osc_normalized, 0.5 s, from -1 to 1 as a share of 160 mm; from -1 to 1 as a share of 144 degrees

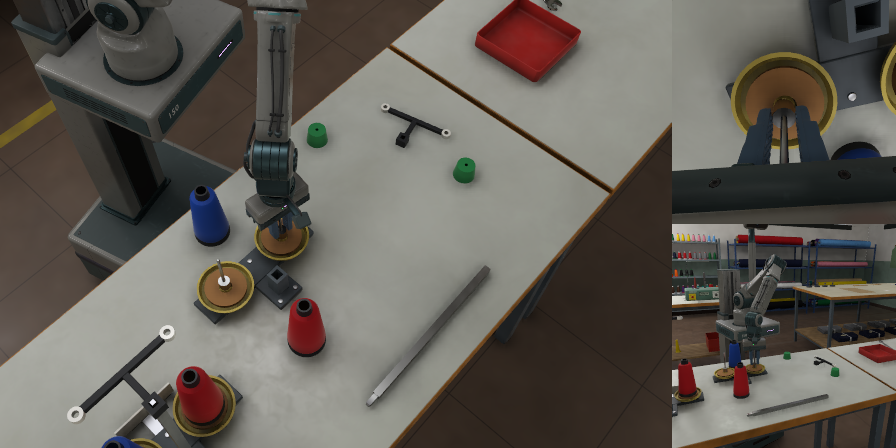R 494 -189 67, 0 0 -100, -40 -91 0, 21. Base. Camera 911 -770 1264, -23 46 -86, 89 46 0

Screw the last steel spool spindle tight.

[0.002, -0.002, 0.016, -0.001, 0.001, 0.389, 0.44, 0.000, 0.000, 0.000]
